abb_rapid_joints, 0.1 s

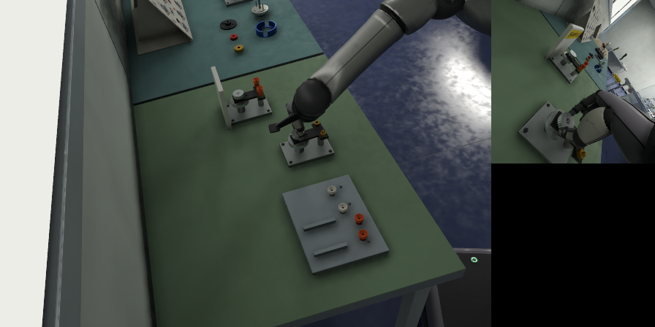R joints 123 4 31 72 110 73 -62, 595 -120 72, -1 0 -100, 34 -94 -1, 12, tips 11 21 104, 13 55 105, 6 36 54, -8 34 49. Torso joints 670. Base. Camera 517 628 817, 19 -65 -74, -98 -12 -15
MoveAbsJ [122.9,3.8,30.8,71.9,110.4,73.4,-62.0], vmax, fine, tool0;
g_MoveTo 11.8;
Set_thumb [11.2,21.4,104.3];
Set_index [12.6,55.4,104.8];
Set_middle [5.7,36.4,54.2];
Set_ring [-8.1,34.0,48.8];
Set_torso [670.4];
Set_base [0.0,0.0,0.0];

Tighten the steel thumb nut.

MoveAbsJ [111.8,-2.8,30.4,47.0,122.2,93.6,-49.7], vmax, fine, tool0;
g_MoveTo 0.0;
Set_thumb [16.4,54.2,90.0];
Set_index [18.6,26.3,91.8];
Set_middle [5.7,37.4,53.4];
Set_ring [-8.1,34.5,47.6];
